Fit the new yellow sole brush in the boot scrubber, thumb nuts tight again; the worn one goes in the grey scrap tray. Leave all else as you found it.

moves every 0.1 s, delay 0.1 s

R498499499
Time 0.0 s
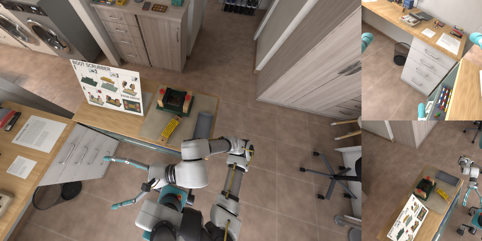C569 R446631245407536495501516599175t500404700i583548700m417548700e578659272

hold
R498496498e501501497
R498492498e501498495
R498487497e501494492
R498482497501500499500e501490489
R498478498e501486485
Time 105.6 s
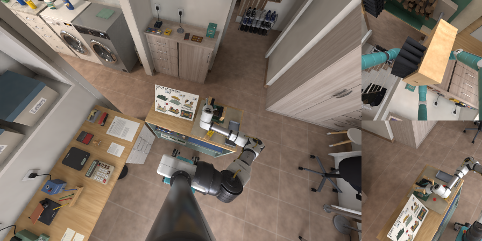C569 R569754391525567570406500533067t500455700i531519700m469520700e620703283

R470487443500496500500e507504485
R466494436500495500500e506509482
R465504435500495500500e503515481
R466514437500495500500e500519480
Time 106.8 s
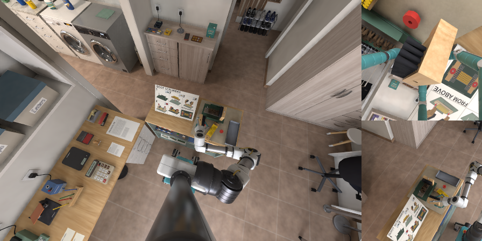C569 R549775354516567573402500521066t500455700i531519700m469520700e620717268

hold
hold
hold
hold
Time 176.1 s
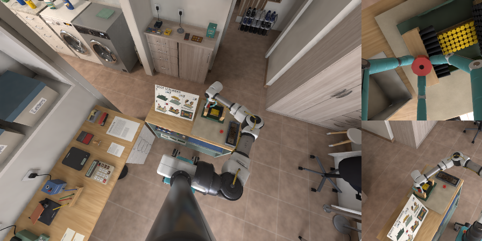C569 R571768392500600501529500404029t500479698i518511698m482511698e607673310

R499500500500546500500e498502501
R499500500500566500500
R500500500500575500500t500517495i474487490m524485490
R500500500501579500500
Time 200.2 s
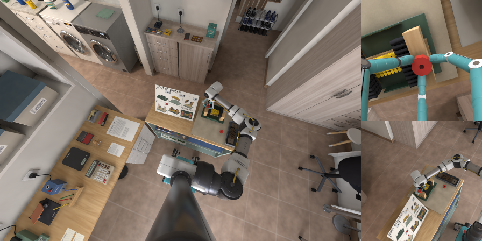C569 R571769392500600500473500596029t500479698i519510698m482511699e607680309

R499499500501579500500
R499498500501579500500e498508499
R499498500501579500500
R499499499501580500500
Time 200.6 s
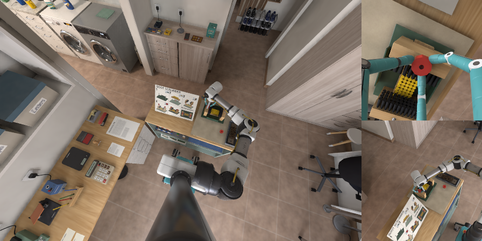C569 R571769392501600500553500585029t500479698i518510698m482510699e606682308

R499499499501580500500e498509498
R499499499501579500500
R499499499501579500500
R499499499501575500500e497510498
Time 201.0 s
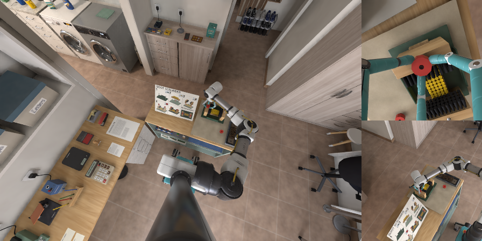C569 R571769392501600500598499519029t500479698i518510698m481510699e606685308

R499498499501556500500
R499498499500534500500
hold
hold
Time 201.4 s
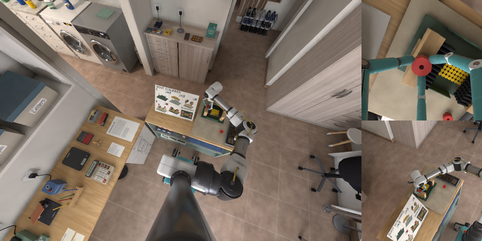C569 R571769392501600500593500463029t500479698i518510698m481510699e605688307

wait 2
Rt500514496i481491493m519487492
R498498499500499500500t500505499i493497498m507496498
Rt500499500i501500500m499500500
R498499499500494500500t500499500i501501500m499500500
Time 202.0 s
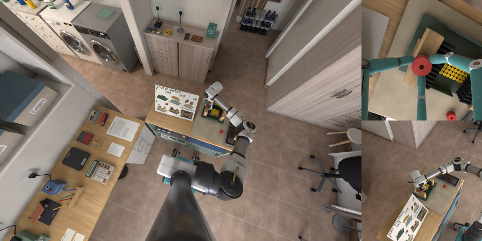C569 R571769392500600500592500460031t500479698i518511698m481511699e605688307

R498499499500475500500t500498500i501501500m499501500
R498499499500453500500t500498500i501501500m498501500
R499499499500436500500t500498500i502501500e503490502
R499499499500427499500t500499500
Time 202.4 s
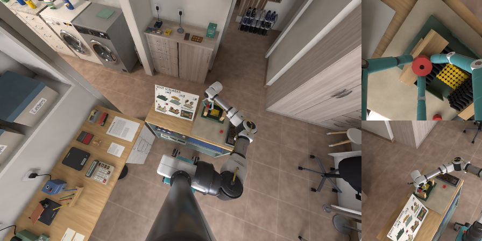C569 R570769392500600500599500487036t500476698i521512699m478512699e605687307

R499498499500423499500t500499500i502501500m498501500
R499498500500421499500t500498500i502501500
R499499499499420500500t500497501i502501501m499501500e501489503
R499499499499420500500m499501500
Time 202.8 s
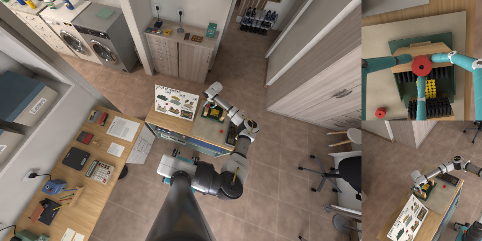C569 R570769392501600501579499562041t500474698i523514699m476513699e606684308

R499498500499421500500
R499499499499421500500i501500500e500490503
R499498499500421499500
R499498499500420499500
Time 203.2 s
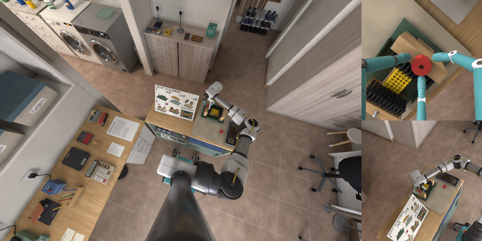C569 R570769392500600500508500600044t500472699i524514700m475514699e606681309

R498499499500420500500
R499499499499420499500e499492502
R499499500499421499500
R498498500500421499500
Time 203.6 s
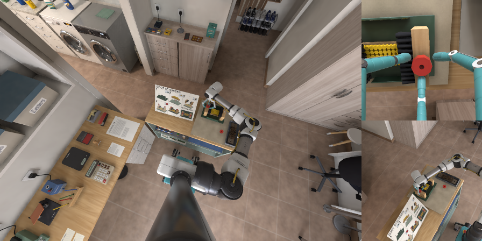C569 R570769392500600500431500572044t500472699i525514700m475514699e607679309

R498499499499421500500e499493502
R498499499499420500500
R499499499499420499500
R499498499500420499500e500492502
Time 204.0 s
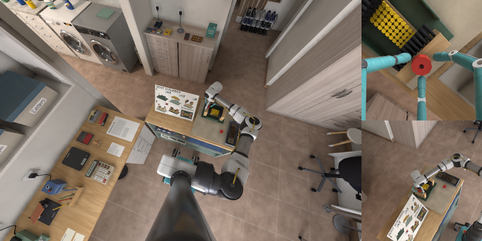C569 R570769392500600500400500498044t500472699i525514700m475514699e607677310

R499498499500421500500
R499498499500421500500
R499499499500421500500
R499499500500420499500e498495503
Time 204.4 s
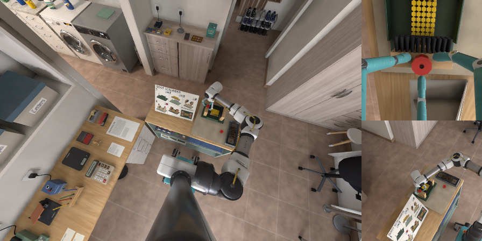C569 R570769392500600500434500425044t500472699i525514700m475514699e607675310

R499499500500420499500
R498498499500424499500
R499499499500444500500
R499499499500466500500
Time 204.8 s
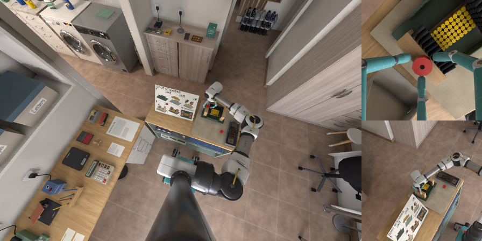C569 R570769392501600500509500400044t500472699i525514700m475514699e607673310

R499499499
hold
hold
hold
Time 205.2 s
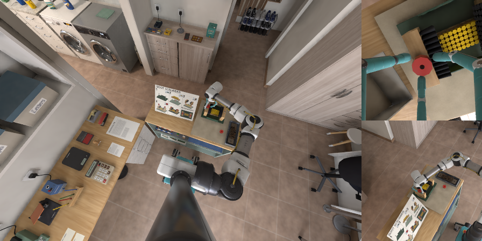C569 R570769392500600500529500404044t500472699i525514700m475514699e607673310

Rt500502500i497499500m502499500
R499499499500501500500t500504500i496498500m504498500
R499499499500502500500t500504500i496498500
Rt500504500i496497500m504498500
R499498499500503500500t500504500i496498500m504498500
